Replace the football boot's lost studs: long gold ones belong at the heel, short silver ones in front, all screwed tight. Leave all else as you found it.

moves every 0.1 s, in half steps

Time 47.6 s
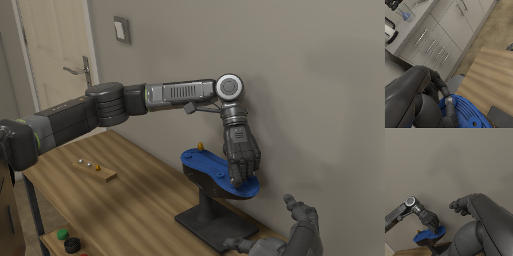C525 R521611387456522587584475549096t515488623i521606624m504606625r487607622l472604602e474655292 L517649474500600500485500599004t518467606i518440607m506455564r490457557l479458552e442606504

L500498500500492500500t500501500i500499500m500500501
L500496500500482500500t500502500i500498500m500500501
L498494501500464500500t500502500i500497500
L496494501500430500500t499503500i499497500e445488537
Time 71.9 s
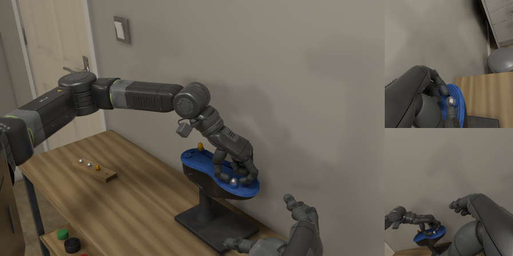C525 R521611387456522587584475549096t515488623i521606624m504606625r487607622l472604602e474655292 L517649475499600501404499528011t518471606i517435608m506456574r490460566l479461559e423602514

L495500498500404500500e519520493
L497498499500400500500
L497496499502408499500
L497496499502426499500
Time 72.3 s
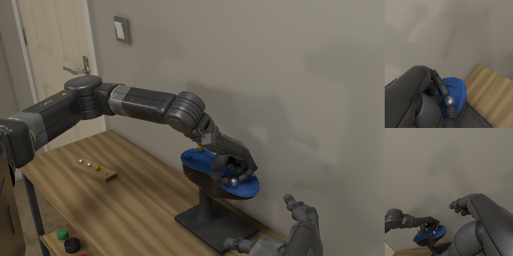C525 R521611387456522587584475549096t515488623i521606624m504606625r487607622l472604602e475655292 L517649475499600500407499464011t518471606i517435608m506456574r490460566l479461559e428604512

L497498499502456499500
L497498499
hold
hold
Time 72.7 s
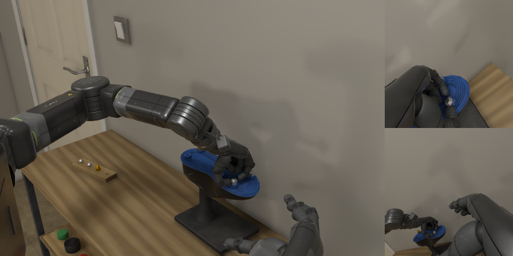C525 R521611387456522587584475549096t515488623i521606624m504606625r487607622l472604602e475655292 L517649475500600500415500447011t518471606i517435608m506456574r490460566l479461559e432604510

hold
L497498499500502500500t500495500i501505500
L497498499500504500500
L497500499500506500500i501505500
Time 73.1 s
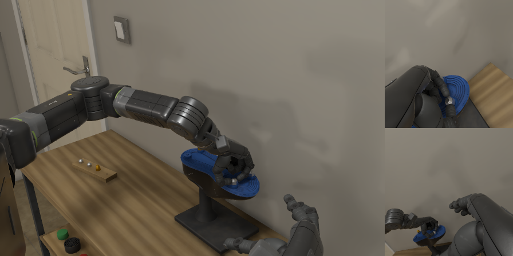C525 R521611387456522587584475549096t515488623i521606624m504606625r487607622l472604602e475655292 L516649475500600501414500449006t518468607i518439608m506456574r490460566l479461559e432604510

L497500499500506500500t500501500i500505500
L498498501500506500500t500503500i500505500
L500498500498510501500t500500499i500502499
L497498499498516501500t500494497i501506496m500500497r500499498l500499498
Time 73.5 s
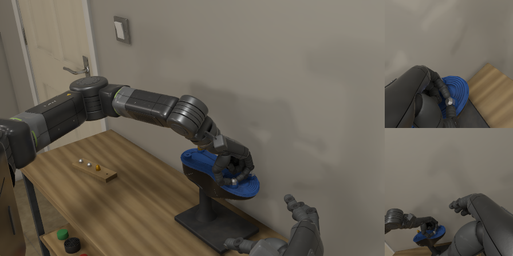C525 R521612387456522587584475549096t515488623i521606624m504606625r487607622l472604602e475655292 L517649475499600500411499454005t518469606i518441608m506456574r490460566l479461559e431604511

L497498499500524500500t501489495i502509494r500500497l501500497
L497498499500538500500t501489495i502510494m500500497l501499497
L499498498500550500500t501488494i503512493m500500497r500500497l501499497
L499498498499558498500i503513493m500500497r500500497
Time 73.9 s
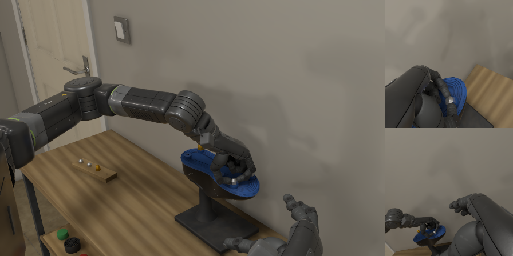C525 R521611387456522587584475549096t515488623i521606624m504606625r487607622l472604602e475655292 L517649475499600500402499480005t521468606i521440608m506456570r490460562l479460555e427605512

L501498497499560498500t498488494m500500497l500500498e474500511
L499500498500558500500m500500497r500499497l500500498
L501500502500556500500
L501500504499552498500t500488494i496511493m500500497r500499497l500499498
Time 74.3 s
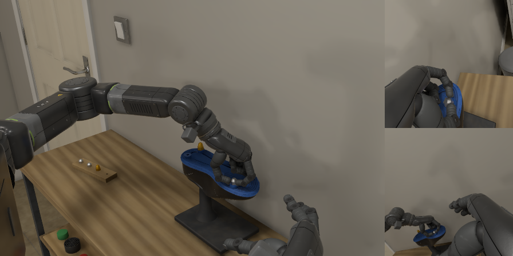C525 R521611387456522587584475549096t515488623i521606624m504606625r487607622l472604602e475655292 L517649474499600500402499520003t520467606i525443608m506456566r490459559l479460553e423605514

L501500504499550498500
L502500506500546500500m500500497r500499498l500499498
L503500508500542500500
L503500508500538500500
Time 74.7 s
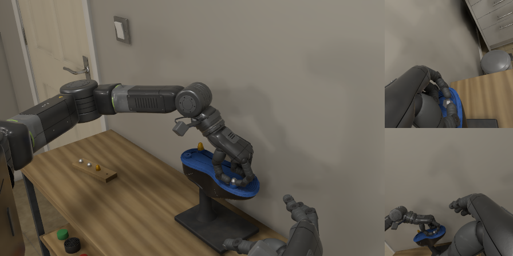C525 R521611386456522587584475549096t515488623i521606624m504606625r487607622l472604602e475655292 L517649474500600500413500549003t520467607i519442609m506456563r490458557l478459551e424607514

L503500508500532500500m500499499r500499499
L503500508500520500500
hold
hold
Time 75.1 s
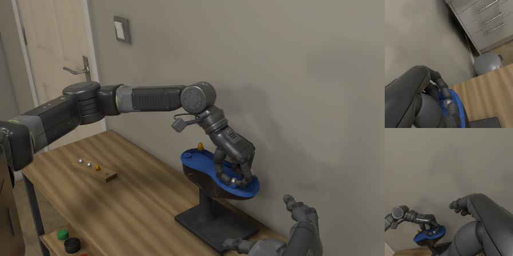C525 R521611387456522587584475549096t515488623i521606624m504606625r487607622l472604602e475655292 L517649474500600500420500559004t522467607i519442609m506455563r490457556l478459551e426608513

hold
L501500502500500500500
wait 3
Lt498493496i501508495
Lt499499499i500501499
Lt500501500i500499500
Lt500502500i500498500
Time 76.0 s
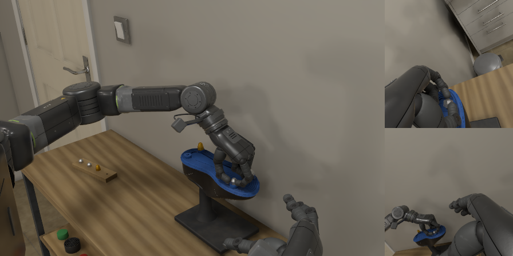C525 R521611387456522587584475549096t515488623i521606624m504606625r487607622l472604602e475655292 L517649474500600500420500560004t522467606i519441608m506455563r490457556l478459551e426608513

Lt500503500i500497500
L498498501t500503500i500497500
Lt498506502i499494500m500501503r500501502l500501501
Lt497503500m500501506r500501504l500501503
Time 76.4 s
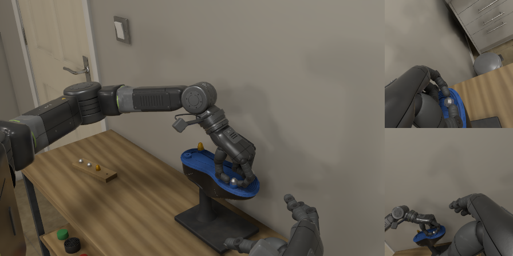C525 R521611387456522587584475549096t515488623i521606624m504606625r487607622l472604602e475655292 L517650474500600500420500560010t522472607i519437608m506456563r490458556l478459551e426608513

L497496497t497500500r500503505l501503504
Lt497498499i499500499m500500506r500501506l501501505
Lm500500506
Lr500499503l500500502
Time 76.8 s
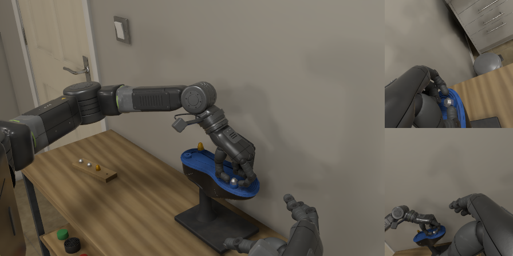C525 R521611387456522587584475549096t515488623i521606624m504606625r487607622l472604602e475655292 L517649474500600500420500559012t518472607i518435608m506456571r490460563l479461556e426608513

Lm500500503r500500502l500500502
Lr500500502
Ll501500502
hold
Ll500500501
hold
L499498496
hold
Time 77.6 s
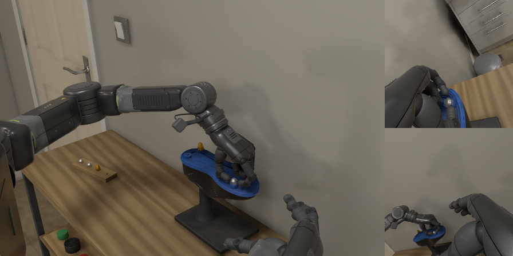C525 R521611387456522587584475549096t515488623i521606624m504606625r487607622l472604602e475655292 L517649474500600500420500559011t518472606i517435608m506457574r490459566l478461559e426608513

hold
hold
L499498503500496500500
L499498504500494500500
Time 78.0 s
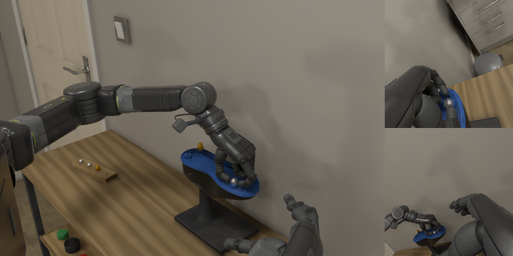C525 R521611387456522587584475549096t515488623i521606624m504606625r487607622l472604602e475655292 L517649474500600500419500558011t518472606i517435608m506457574r490459566l478461560e426608513

L499496504500486500500
L499494503500472500500
L496496501500446500500
L496498499502422499500
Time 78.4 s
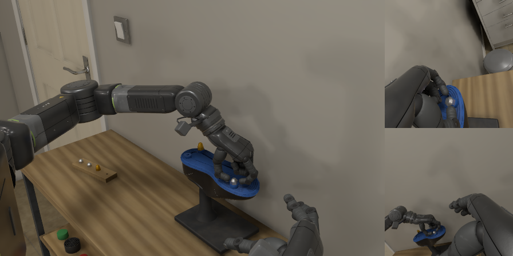C525 R521611387456522587584475549096t515488623i521606624m504606625r487607622l472604602e475655292 L517649475499600500406499535011t518472606i517435608m506457574r490459566l478461560e424607514

L496500499502406499500e502506499
L496500499500398500500e524522489
L497500499500400500500
L497498499502410499500
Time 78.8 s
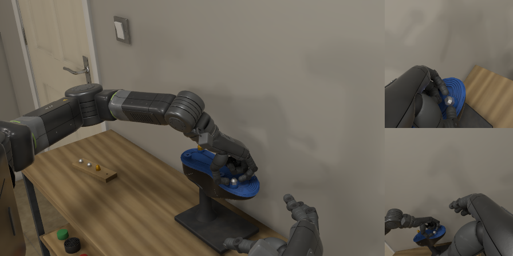C525 R521611387456522587584475549096t515488623i521606624m504606625r487607622l472604602e475655292 L517649475499600500405499469011t518472606i517435608m506457574r490459566l478461560e427609512

L497498499502432499500
L497498497500462500500
hold
hold
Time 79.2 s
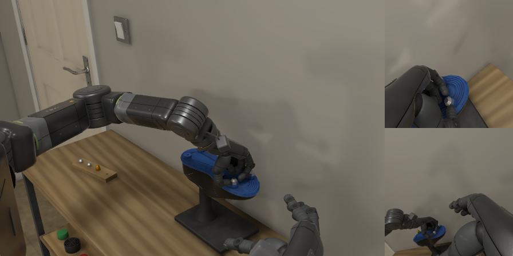C525 R521611387456522587584475549096t515488623i521606624m504606625r487607622l472604602e475655292 L517649475500600500415500447011t518472606i517435608m506457574r490459566l478461560e432610510

hold
L498498501t500498500i500502500
L498498501500504500500t500495500i501505500
L498498501500506500500
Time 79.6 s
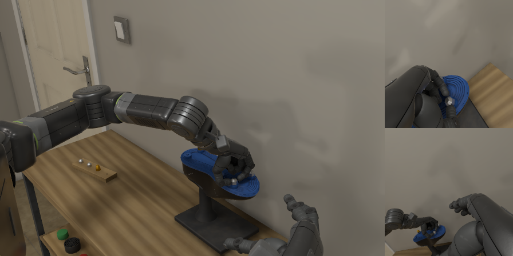C525 R521611387456522587584475549096t515488623i521606624m504606625r487607622l472604602e475655292 L517649475500600500414500449007t518469607i518437608m506457574r490459566l478461560e432610510

L498498501500506500500i501505500
L498498501500506500500t500503500i500505500
L498498501500510500500i500505500
L498498501500516500500t500497498i500503498
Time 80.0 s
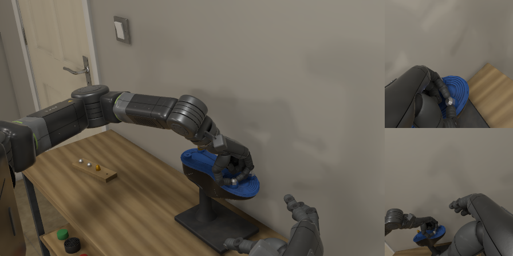C525 R521612387456522587584475549096t515488623i521606624m504606625r487607622l472604602e475655292 L517649475499600500411499454006t518470607i518442608m506457574r490459566l478461560e431610510

L497498499500524500500t501491496i502507495m500500497r500500497l501500498
L497498497500538500500t501487494i502510493
L499498498500550500500t501489495m500500497l501499497
L499498498499558498500t500488494i502513493m500500497r500500497l501500497
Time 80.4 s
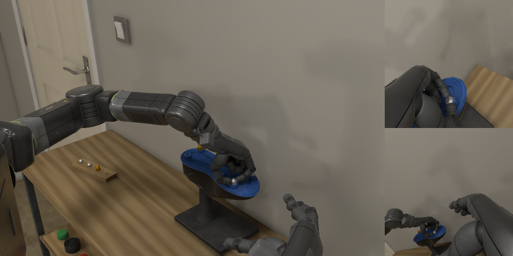C525 R521611387456522587584475549096t515488623i521606624m504606625r487607622l472604602e475655292 L517649476499600500402499480004t520468606i518441608m506457571r490459563l479461557e427610512

L501498496499560498500m500500497
L501498496500558500500m500500497r500500497l500500498
L501500496500556500500t497488494m500500497r500500497l500500498e492498503
L499500496500554500500
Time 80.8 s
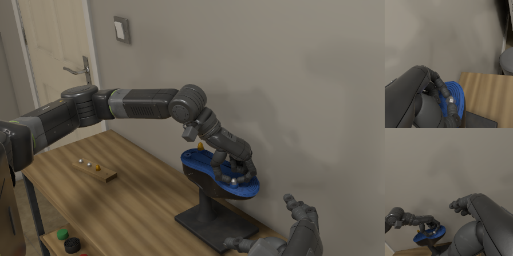C525 R521611387456522587584475549096t515488623i521606624m504606625r487607622l472604602e475655292 L517649476499600500402499519004t520467606i518440608m506456567r490460559l479461554e424610514

L498500494500552500500m500500497r500499497l500499498
L498500494500548500500
L497500492500544500500
L496500495500538500500m500499498r499499499l500499499
